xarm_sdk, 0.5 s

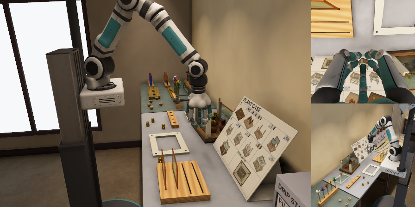R 485 -247 1006, 3 2 -100, 86 51 4, 24, tips 0 -20 147, 19 -6 146, 12 17 147, -12 16 146, -20 -7 147. Base. Camera 158 -1187 1430, 14 94 -31, 99 -16 -5
arm.set_servo_cartesian([485.0, -247.3, 1006.2, 177.9, -0.1, 121.0])
arm.set_gripper_position(130)
arm.move_thumb(0.0, -19.8, 146.6)
arm.move_index(19.0, -6.0, 146.5)
arm.move_middle(12.0, 16.6, 146.8)
arm.move_ring(-11.9, 16.0, 146.4)
arm.move_little(-19.5, -6.5, 146.8)
base.move(0.0, 0.0, 0.0)

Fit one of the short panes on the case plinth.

arm.set_servo_cartesian([398.7, -336.8, 983.9, 179.0, -0.1, 120.5])
arm.move_index(19.1, -6.8, 146.6)
arm.move_middle(11.6, 16.7, 146.5)
arm.move_ring(-12.5, 16.4, 146.3)
arm.move_little(-19.4, -6.4, 146.8)
